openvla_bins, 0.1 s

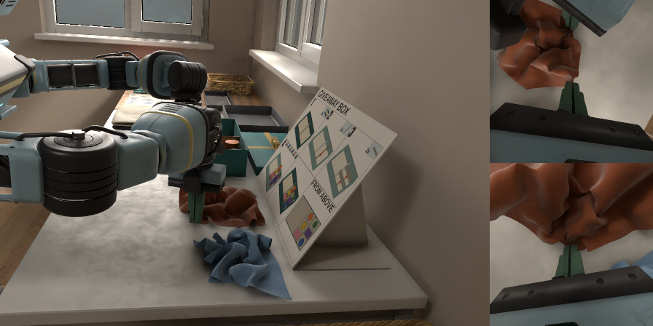R -106 115 894, -8 93 37, 98 14 -16, 2. L -142 8 984, -5 99 16, -99 -2 -16, 2. Base. Camera 444, 7 -93 -35

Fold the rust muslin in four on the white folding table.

127 124 124 133 124 126 7 128 128 128 128 128 128 8 128 128 128
